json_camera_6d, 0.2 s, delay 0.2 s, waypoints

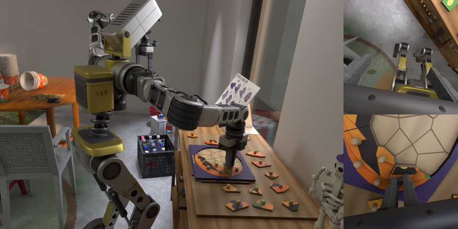R 225 189 954, -6 94 34, 80 -16 58, 11. L -155 -254 1365, -6 94 34, 61 31 -73, 110. Base. Camera 549, 6 -94 -34
{"right": {"position": [0.225, 0.189, 0.954], "rotation": [-0.598, -0.305, 0.741, 0.799, -0.163, 0.578], "gripper": 0.011}, "left": {"position": [-0.155, -0.254, 1.365], "rotation": [0.792, -0.165, 0.588, 0.608, 0.305, -0.733], "gripper": 0.110}, "base": [0.000, 0.000, 0.000]}

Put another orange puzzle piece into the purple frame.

{"right": {"position": [0.224, 0.201, 0.957], "rotation": [-0.590, -0.306, 0.747, 0.805, -0.162, 0.570], "gripper": 0.000}, "left": {"position": [-0.155, -0.254, 1.365], "rotation": [0.792, -0.166, 0.588, 0.608, 0.305, -0.733], "gripper": 0.110}, "base": [0.000, 0.000, 0.001]}
